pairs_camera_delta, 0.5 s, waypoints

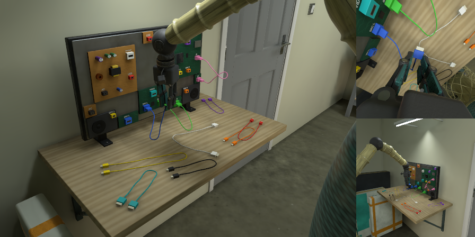R -40 -65 1050, 2 83 55, 89 23 -39, 22. Camera 589, 1 -89 -45

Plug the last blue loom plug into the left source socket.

position x=-80 y=+58 z=-11 rotation rx=+5.1 ry=-44.4 rz=-21.8 grip=-22
